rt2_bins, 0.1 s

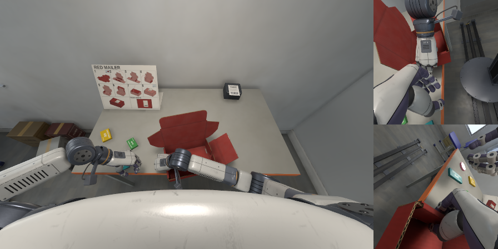R 313 112 812, 26 -7 -96, -4 100 -8, 5, tips 13 31 124, 21 49 125, 4 52 124, -12 58 121, -28 59 109. L 256 247 919, -26 6 -96, -42 89 17, 23, tips 15 -28 125, 21 -66 125, 4 -66 125, -12 -67 121, -28 -69 109. Base. Head 0 56. Camera 121 0 1495, 56 0 -83, 0 -100 0

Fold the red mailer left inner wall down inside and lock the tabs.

0 129 128 128 128 128 128 255 128 128 128 128 128 128 128 128 127 128 128 128 128 127 128 134 128 128 128 128 125 192 128 128 128 128 128 128 128 128 128 128 128 128 128 128 128 128 128 128 128 128
